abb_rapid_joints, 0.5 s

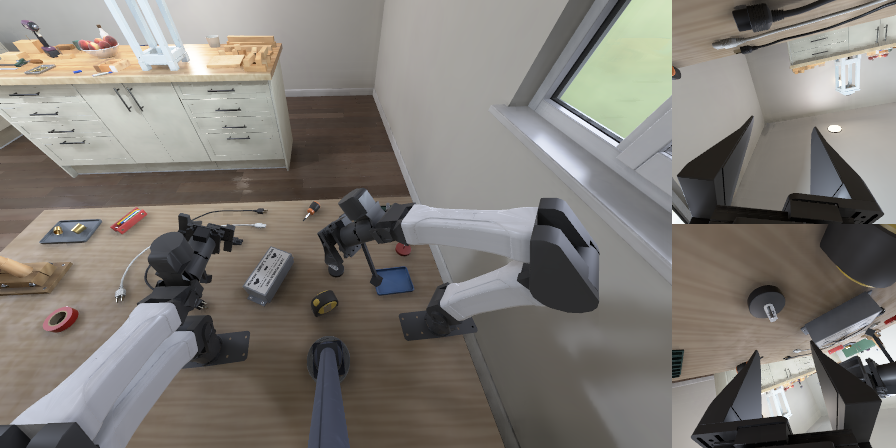R joints 47 -16 136 18 81 9, 252 -43 79, 33 59 -74, -70 67 23, 65. L joints 5 -54 172 -21 91 -23, 349 296 131, 99 -7 -12, 11 91 39, 75. Camera -84 -8 640, 63 -7 -78, -11 -99 0
T_ROB_R: MoveAbsJ [46.9,-15.5,135.8,18.0,80.5,9.2], vmax, fine, tool0;
T_ROB_R: g_MoveTo 65.4;
T_ROB_L: MoveAbsJ [4.5,-54.1,171.8,-21.0,90.5,-23.2], vmax, fine, tool0;
T_ROB_L: g_MoveTo 75.0;

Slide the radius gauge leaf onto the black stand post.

T_ROB_R: MoveAbsJ [51.8,-32.4,143.7,15.7,87.3,7.9], vmax, fine, tool0;
T_ROB_R: g_MoveTo 72.2;
